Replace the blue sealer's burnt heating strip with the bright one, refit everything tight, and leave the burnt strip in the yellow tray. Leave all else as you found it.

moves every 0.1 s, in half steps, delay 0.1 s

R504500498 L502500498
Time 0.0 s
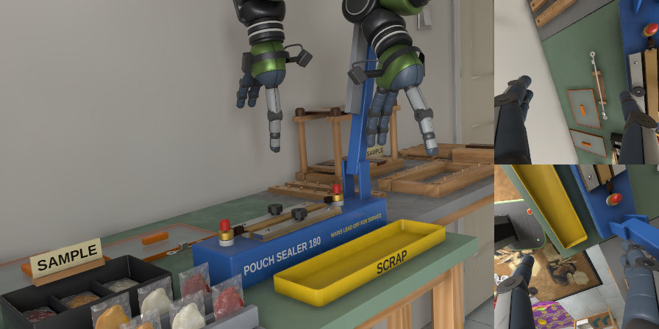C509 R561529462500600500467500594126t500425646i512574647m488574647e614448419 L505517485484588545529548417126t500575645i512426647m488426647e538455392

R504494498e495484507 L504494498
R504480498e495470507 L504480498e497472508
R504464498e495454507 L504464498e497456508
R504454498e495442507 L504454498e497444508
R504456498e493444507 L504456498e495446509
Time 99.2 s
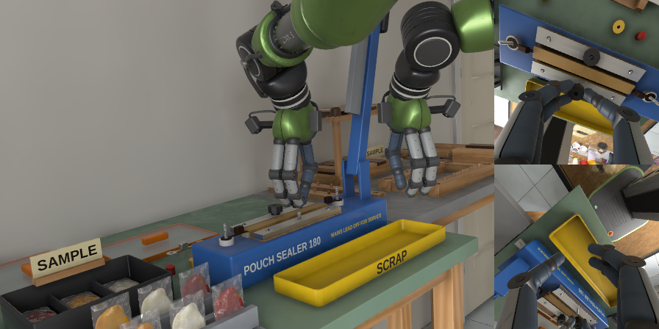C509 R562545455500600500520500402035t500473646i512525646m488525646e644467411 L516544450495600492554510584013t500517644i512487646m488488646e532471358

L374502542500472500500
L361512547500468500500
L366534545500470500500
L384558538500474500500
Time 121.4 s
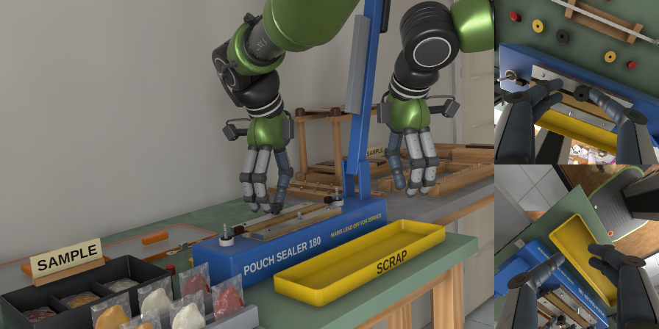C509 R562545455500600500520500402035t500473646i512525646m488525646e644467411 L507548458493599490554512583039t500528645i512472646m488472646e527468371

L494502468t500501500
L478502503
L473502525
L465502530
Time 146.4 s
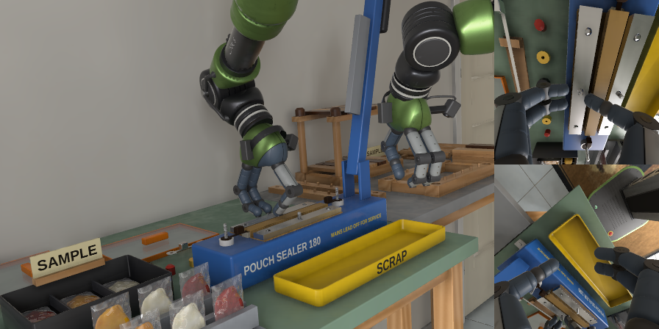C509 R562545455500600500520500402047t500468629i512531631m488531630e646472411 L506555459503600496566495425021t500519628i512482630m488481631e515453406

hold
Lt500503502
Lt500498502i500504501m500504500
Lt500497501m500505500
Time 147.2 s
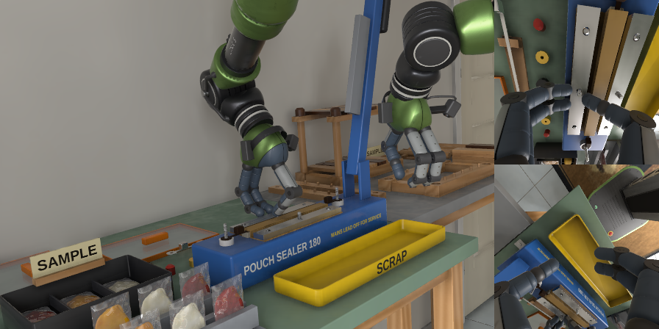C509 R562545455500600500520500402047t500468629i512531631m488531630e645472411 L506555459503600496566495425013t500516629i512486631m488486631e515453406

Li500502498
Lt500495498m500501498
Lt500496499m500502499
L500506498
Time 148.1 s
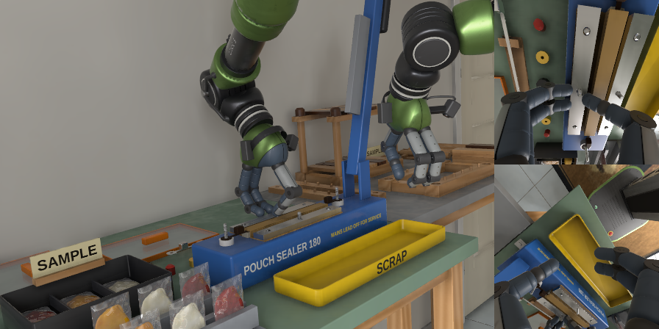C509 R562545455500600500520500402047t500468629i512531631m488531630e645472411 L506555459503600496566495425013t500516629i512486631m488486631e515454405

L500502498t500493496m500505497
L500500498
L500498498t500492496i500506497m500506497
L500496498
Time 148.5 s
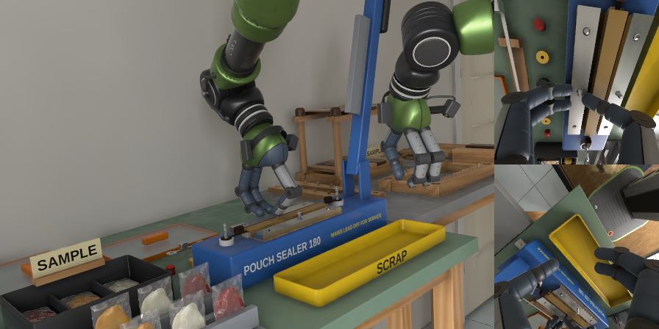C509 R562545455500600500520500402047t500468629i512531631m488531630e645472411 L506555459503600496566495425012t500516629i512486631m488486631e516454404

L502492498t500491495i500507496m500507497
L500488498
L500484500t500490494i500508496m500508496
L500482500
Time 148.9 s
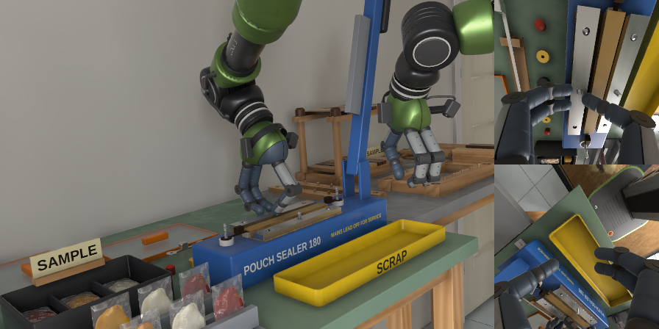C509 R562545455500600500520500402047t500468629i512531631m488531630e646472411 L506553459503600496567495425012t500516629i512486631m488486631e516456403

L500482500t500489493i500509495
L500484498
L500486498t500488492i500510495m500509495
hold
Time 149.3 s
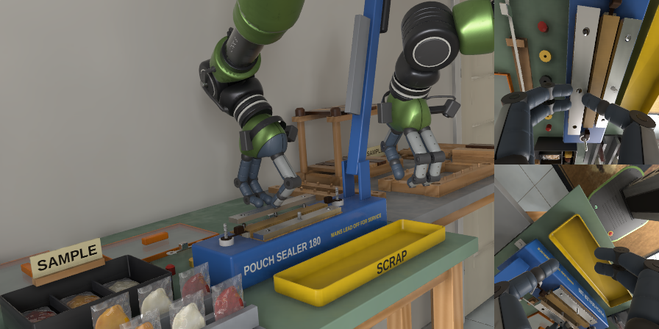C509 R562545455500600500520500402047t500468629i512531631m488531630e646472411 L506550459503600497566495425012t500515629i512486631m488486631e517458400

L502496498
L500498500t500486491i500511494m500511494
hold
L500500500
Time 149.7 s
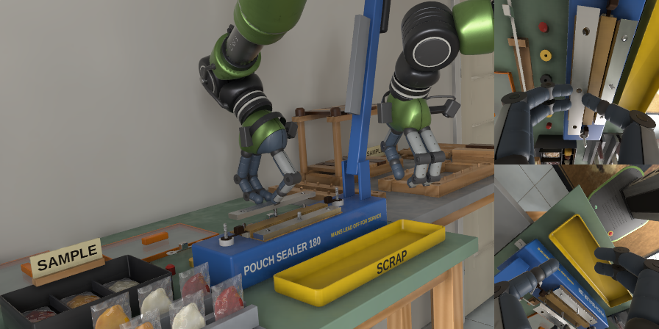C509 R562545455500600500520500402047t500468629i512531631m488531630e646472411 L506549459503600497566495425012t500515629i512486631m488486631e517459399

Lt500485490i500512493m500512494
hold
L500500498502502502500
L502490498514504512500
L501478496525508523500
L503468494536510532500
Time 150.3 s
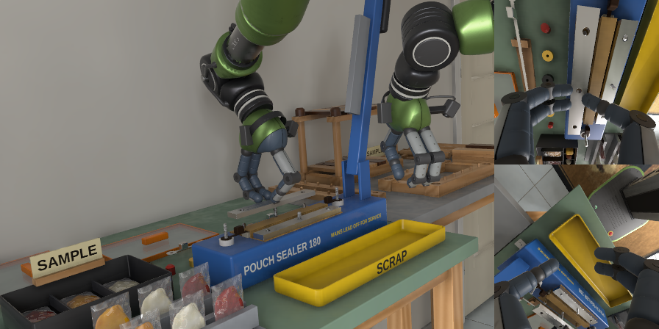C509 R562545455500600500520500402047t500468629i512531631m488531630e646472411 L506548459500600499566499425012t500515629i512486631m488486631e518460398

L497466492534526534500
L491474493522552534500
L482484498508578533500
L476494501494594531500t500484489i500513493
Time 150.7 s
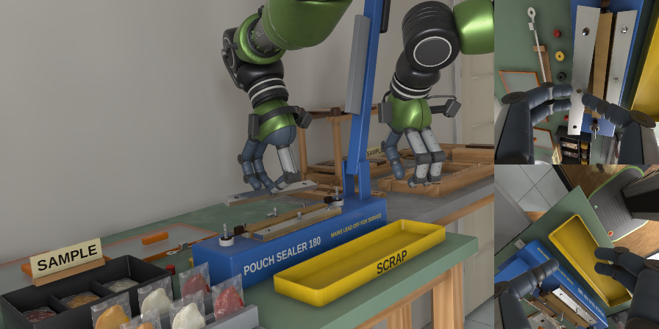C509 R562545455500600500520500402047t500468629i512531631m488531630e646472411 L505544458484597517550523417012t500515629i512486631m488486631e525469382

L474498503483602526500
L474498503476604521500
L474496503472606518500
L474496501471606514500
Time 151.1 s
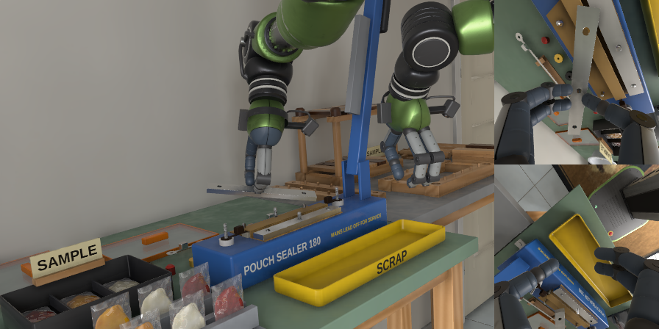C509 R562545455500600500520500402047t500468629i512531631m488531630e645472411 L500543459481596519497519402012t500515629i512486631m488486631e528469382

L474494501471608512500
L472496499473608509500
L472496499473610507500
L472498499474610505500
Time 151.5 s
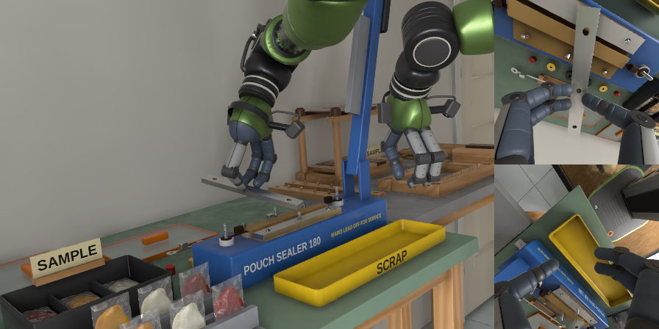C509 R562545455500600500520500402047t500468629i512531631m488531630e645472411 L496542460485598515443504418012t500515629i512486631m488486631e529469383

L472496499476610503500
L472498499478610503500
L472496499480610500500
L472498499482610498500
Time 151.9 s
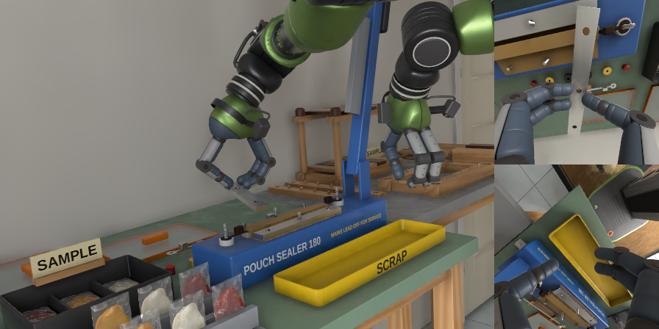C509 R562545455500600500520500402047t500468629i512531631m488531630e645472411 L492542460491599509407495463012t500515629i512486631m488486631e529471379

L470496502483612496500
L470496502485612494500
L470496502487610496500
L472496499492606497500
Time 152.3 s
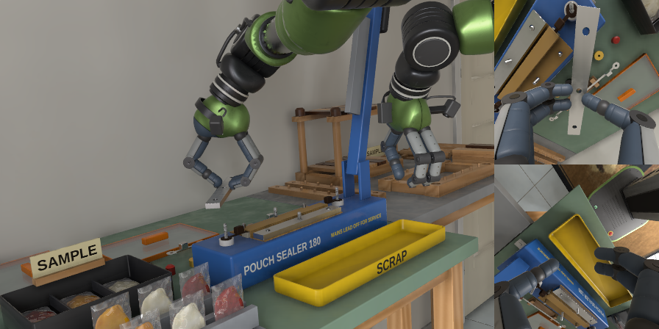C509 R562545455500600500520500402047t500468629i512531631m488531630e645472411 L488541460498600503403498522012t500515629i512486631m488486631e528473373

L474496501496596499500
L478496501500582500500
L484498500500562500500
hold
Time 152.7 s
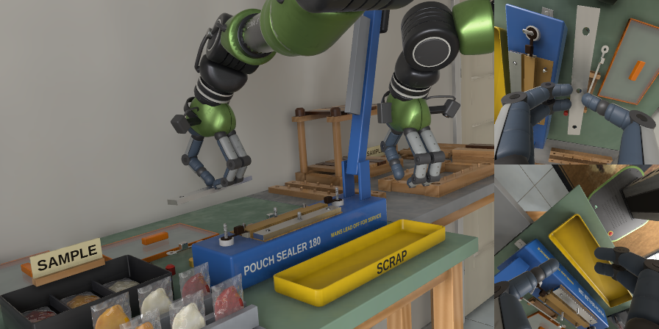C509 R562545455500600500520500402047t500468629i512531631m488531630e645472411 L484541461500600500425500567012t500515629i512486631m488486631e527474369

hold
L498500498502506500500
hold
hold
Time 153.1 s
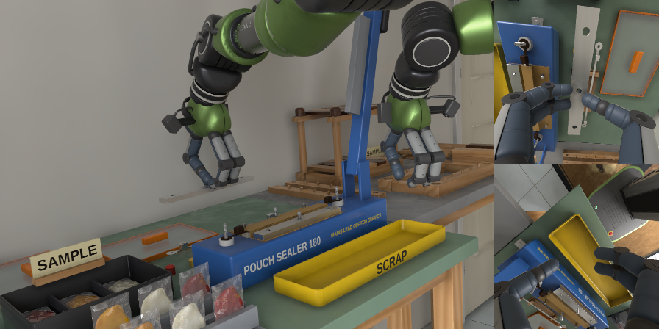C509 R562545455500600500520500402047t500468629i512531631m488531630e645472411 L483540461500600500434500575012t500515629i512486631m488486631e527474368

hold
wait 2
Re502508498 Le500510500
Re504516498 Le500516500
Re504522498 Le500524500
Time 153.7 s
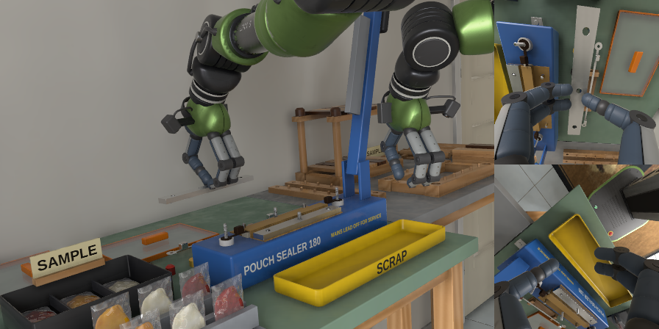C509 R562545455500600500520500402047t500468629i512531631m488531630e645472411 L483540461500600501434500575012t500515629i512486631m488486631e527474368

Re506526497 Le500528500
R502500498e506530497 L502498500e500532500
Re506536497 Le500538500
Re504542498 Le500544500
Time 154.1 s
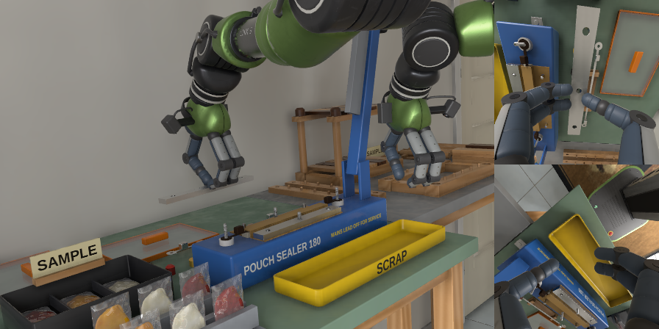C509 R562545455500600500520500402047t500468629i512531631m488531630e646476410 L483540461500600501434500575012t500515629i512486631m488486631e527478367

R500500500e504546498 Le500548500
Re502550498 Le500552502
R500500498e502554498 L500500498498500500500e499554504
Re502556500 Le499556504
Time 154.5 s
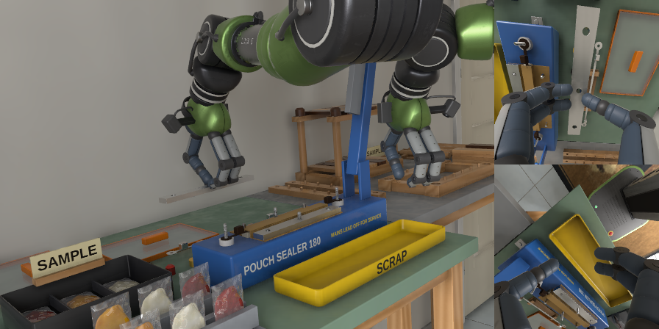C509 R562545455500600500520500402047t500468629i512531631m488531630e647482410 L483540461500600501434500575012t500515629i512486631m488486631e527485367

Re500558500 Le497556506
Re498558500 Le497556506
Re496560500 Le497556508
Re494560501 Le497556508
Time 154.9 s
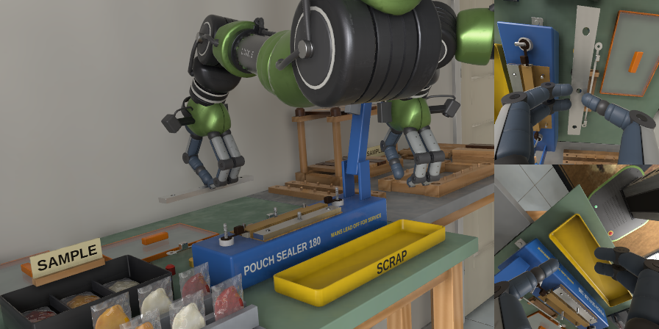C509 R562544455500600500520500402047t500468629i512531631m488531630e647491410 L483540461500600500434500575012t500515629i512486631m488486631e527494368

Re492562501 Le495556511
Re490562503 Le496556513
Re488564503 Le494554515
Re486564504 Le494554515
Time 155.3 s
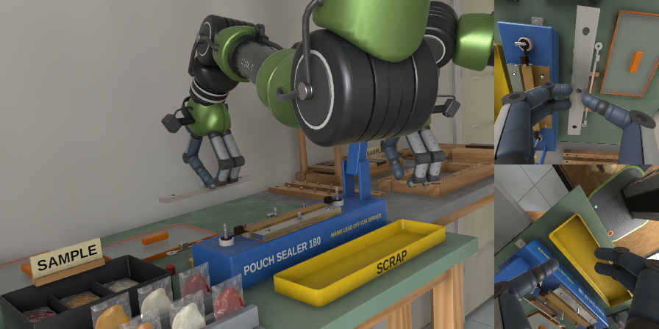C509 R562544455500600500520500402047t500468629i512531631m488531630e647500410 L483540461500600500434500575012t500515629i512486631m488486631e526502369

Re484564504 Le494554517
Re482564504 Le494554517
Re481564506 Le492552519
Re479564507 Le492550519
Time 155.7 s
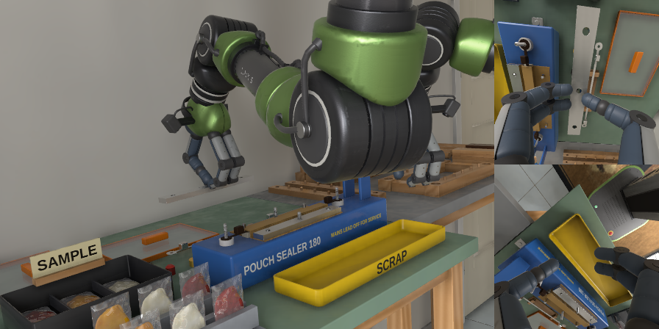C509 R562544455500600500520500402047t500468629i512531631m488531630e645510411 L483540461500600500434500575012t500515629i512486631m488486631e525511371

Re479556507 Le492544519
Re481548506 L502502498e494538517
R502504498e482540504 Le494530515
Re484532504
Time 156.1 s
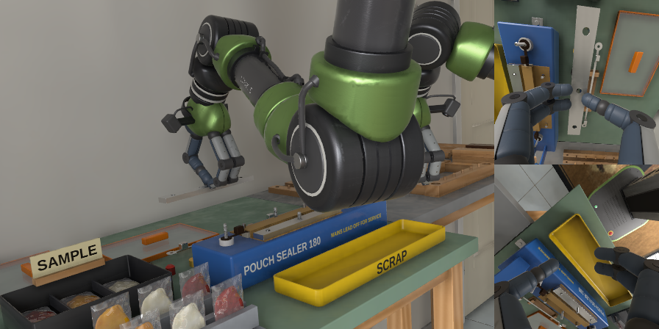C509 R562544455500600500520500402047t500468629i512531631m488531630e642519412 L483540461500600500434500575012t500515629i512486631m488486631e524518373

hold
hold
hold
hold
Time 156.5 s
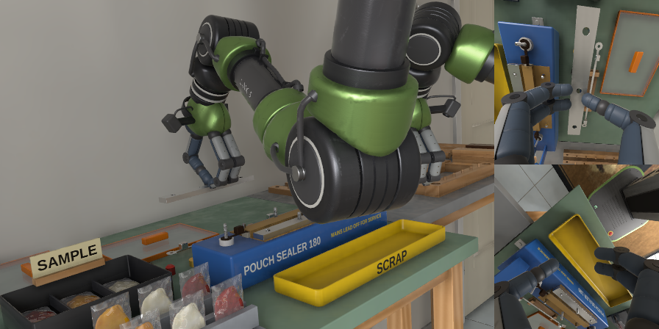C509 R562545455500600500520500402047t500468629i512531631m488531630e641523412 L483540461500600500434500575012t500515629i512486631m488486631e524521375

L507506521
L514510547502500502500
R500502500 L522516584
L530520611502500504500
L536522633
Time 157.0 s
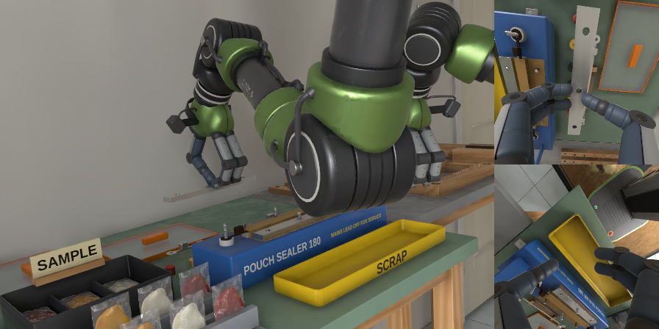C509 R562545455500600500520500402047t500468629i512531631m488531630e641523412 L485541466500600500434500575012t500515629i512486631m488486631e524520378

L540524642502500504500
L542524648504500503500
L542526648
L542538642504500503500
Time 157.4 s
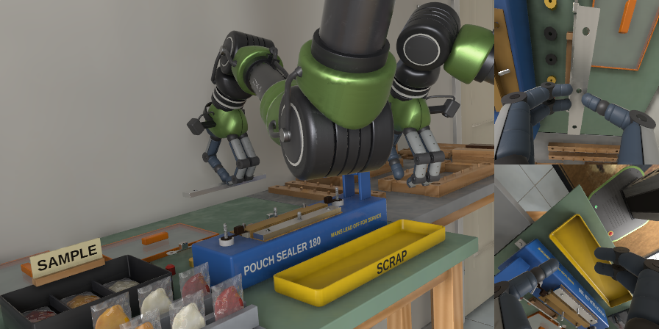C509 R562545455500600500520500402047t500468629i512531631m488531630e641523412 L490545488498600501434499575012t500515629i512486631m488486631e523513393

L538554628
L527582589504500501500
L516602550
L506602517
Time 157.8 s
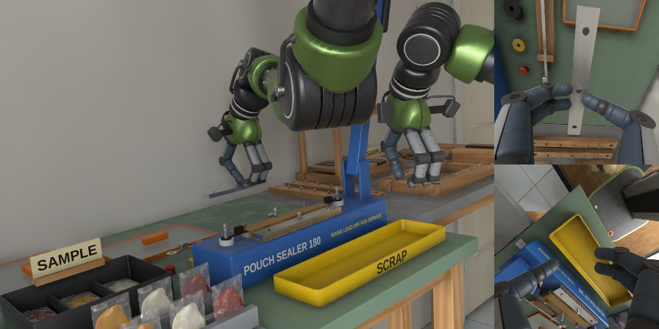C509 R562545455500600500520500402047t500468629i512531631m488531630e641523412 L496552508497600501434497575012t500515629i512486631m488486631e524502409

L500586504
R500502496 L500562498
L500540498
L500522498
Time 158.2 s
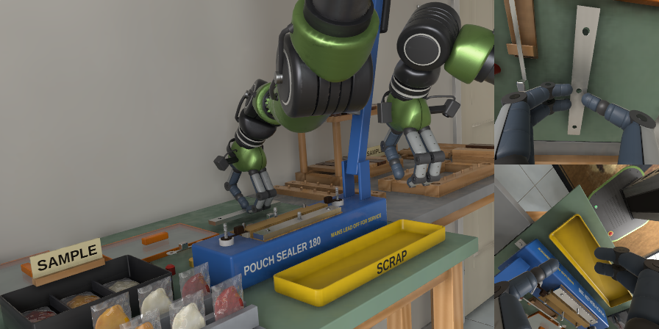C509 R562545455500600500520500402047t500468629i512531631m488531630e641523412 L496565511497600502434496575012t500515629i512486631m488486631e524499412

hold
L500504498
hold
hold
Lt500491495i500507497m500506497
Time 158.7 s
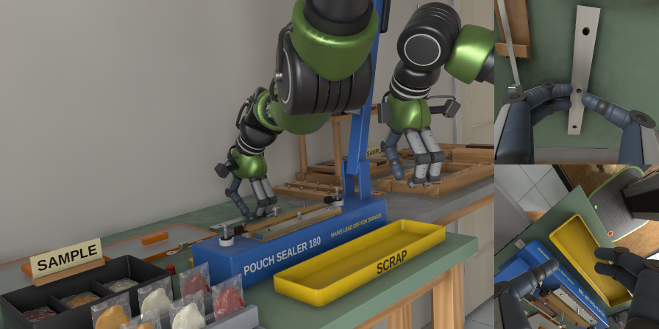C509 R562545455500600500520500402047t500468629i512531631m488531630e641523412 L496569511497600503434496575012t500515629i512486631m488486631e524499412

Lt500499500i500501500m500501500
Lt500502500i500498500m500498500
Lt500503500i500497500m500497500
Lt500505500i500495500m500495500
hold
L500502498
Lt500501500i500498500m500498500
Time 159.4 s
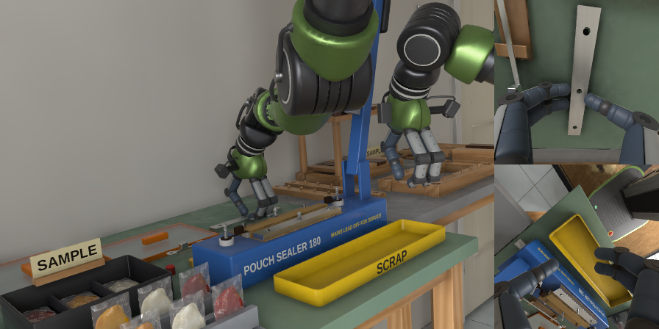C509 R562545455500600500520500402047t500468629i512531631m488531630e641523412 L496569511497600503434496575020t500519629i512482631m488482631e524499412

L500488498m500499500
L500468498
L500436498
L500406498
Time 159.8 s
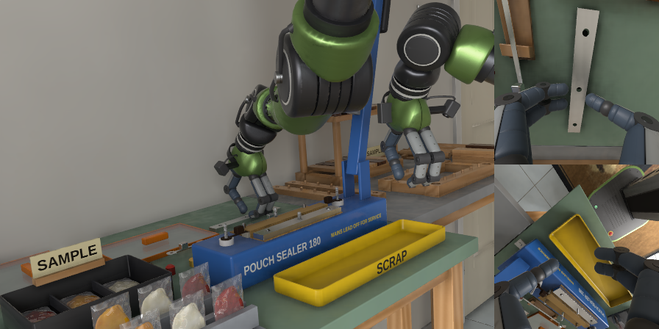C509 R562545455500600500520500402047t500468629i512531631m488531630e641523412 L496566511497600503434496575023t500520629i512481631m488481631e524499412

L504388487
L510384467
L520406433
L530438398
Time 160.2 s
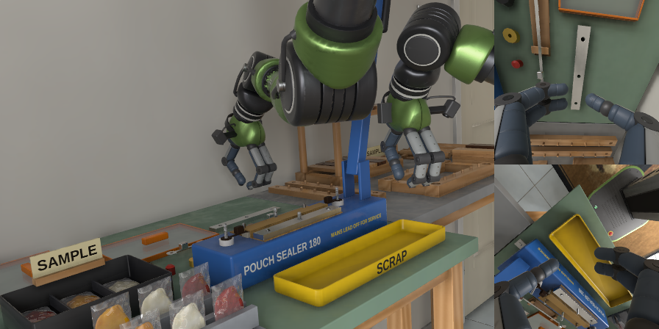C509 R562545455500600500520500402047t500468629i512531631m488531630e641523412 L497550509497600503434495575023t500520629i512481631m488481631e524502409

L539470372
L543488358
L542496352
L542498350
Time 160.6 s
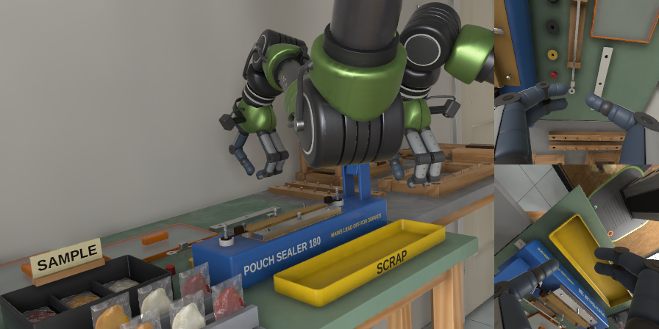C509 R562545455500600500520500402047t500468629i512531631m488531630e641523412 L503544491497600504434495575023t500520629i512481631m488481631e528512395

L544500350
L544500350
L545500354
L541498358
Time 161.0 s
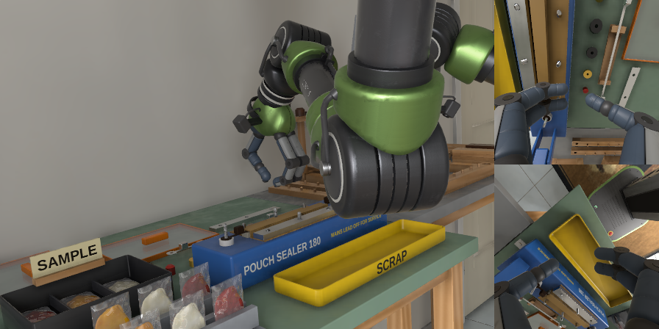C509 R562545455500600500520500402047t500468629i512531631m488531630e641523412 L510543468497600504434495575023t500520629i512481631m488481631e532522376

L535508377
L527522406
L517530440
hold
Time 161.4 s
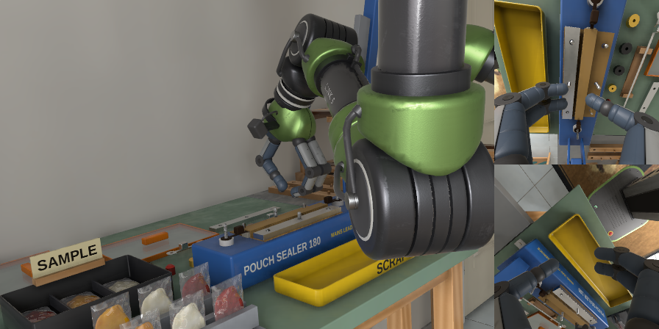C509 R562545455500600500520500402047t500468629i512531631m488531630e641523412 L515544450497600504434495575023t500520629i512481631m488481631e534525357

hold
hold
hold
L502502498
hold
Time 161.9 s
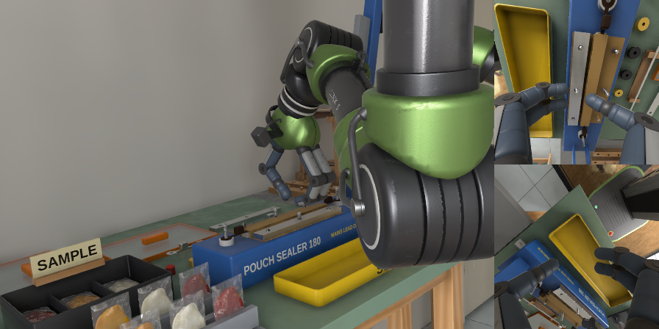C509 R562545455500600500520500402047t500468629i512531631m488531630e641523412 L516547447497600503434496575023t500520629i512481631m488481631e534526353

hold
L501520496
L503538496
L503548494
L503546496
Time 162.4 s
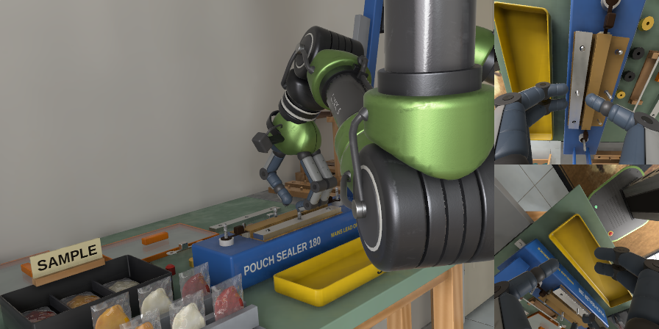C509 R562545455500600500520500402047t500468629i512531631m488531630e641523412 L516550447497600503434496575023t500520629i512481631m488481631e534526352

L501536496
L502526498
L500516498
Lt500500501
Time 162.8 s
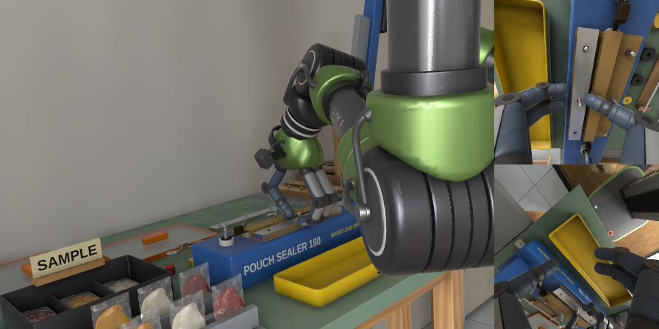C509 R562545455500600500520500402047t500468629i512531631m488531630e641523412 L516554447497600503434496575022t500520628i512481631m488481631e535526350

Lt500501502
hold
Lt500503503
hold
Li500505500m500505500
Lt500502502
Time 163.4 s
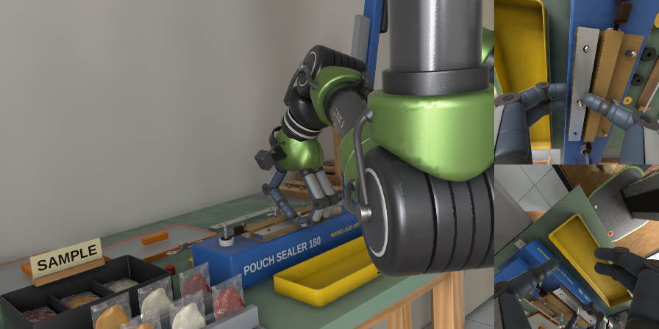C509 R562545455500600500520500402047t500468629i512531631m488531630e641523412 L516555447497600504434495575021t500518628i512481631m488481631e535526349

L500508500t500502501i500506499m500505499
Li500506499m500506499
Li500506500m500505500
Li500505500m500505500
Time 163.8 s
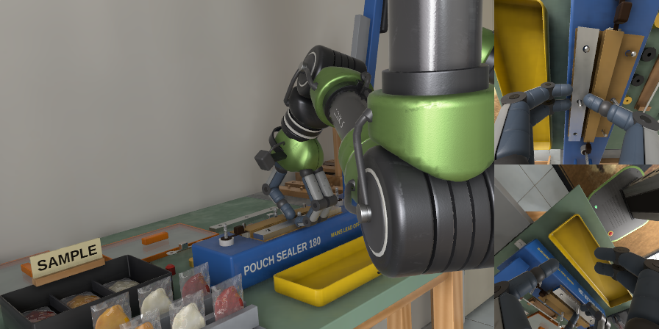C509 R562545455500600500520500402047t500468629i512531631m488531630e641523412 L516555447497600504434495575014t500518628i512487630m488487630e535526349

Li500500499m500499500
Lt500495498i500503498m500503498
Lt500489494i500507495m500507495
Lt500485492i500511494m500511494
hold
Lm500511494
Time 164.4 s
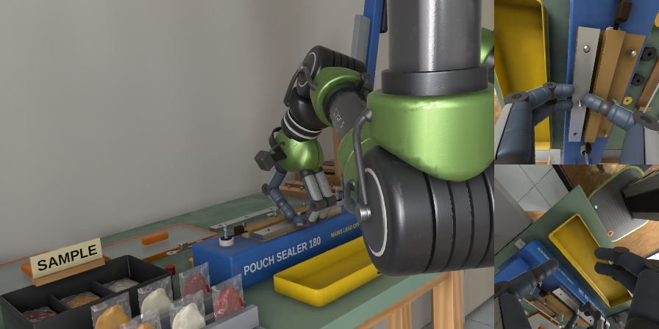C509 R562545455500600500520500402047t500468629i512531631m488531630e641523412 L516555447497600503434495575013t500518628i512489630m488489630e535526349

hold
hold
L500504498
hold
L500502498
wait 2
L500500498
hold
L500496500
L500494500
L500490500
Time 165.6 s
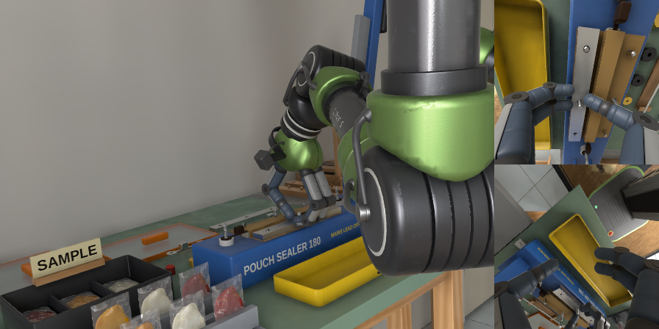C509 R562545455500600500520500402047t500468629i512531631m488531630e641523412 L516555447497600503434496575012t500518628i512489630m488489630e535526350

L500486498
L500484498
L502480498
L502480498
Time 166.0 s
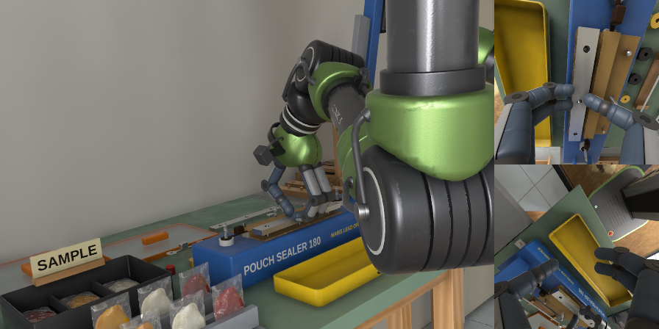C509 R562545455500600500520500402047t500468629i512531631m488531630e641523412 L516553447497600503434496575012t500518628i512489630m488489630e535526350

L502478498
L502478500
L500480500
hold
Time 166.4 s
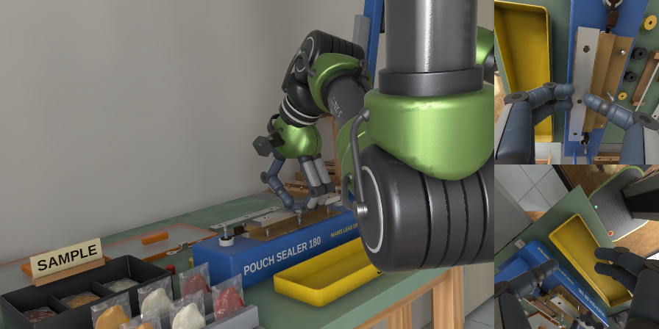C509 R562545455500600500520500402047t500468629i512531631m488531630e641523412 L516549447497600503434496575012t500518628i512489630m488489630e535526352

L500494498
hold
hold
hold
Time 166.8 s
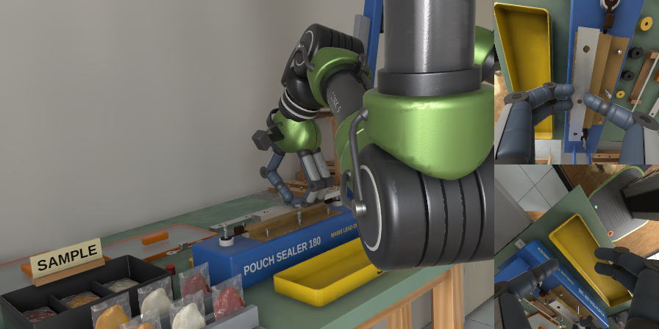C509 R562545455500600500520500402047t500468629i512531631m488531630e641523412 L516548447497600503434496575012t500518628i512489630m488489630e534526352

L497486510
L489472528
L475474561
L461488593
L448502621
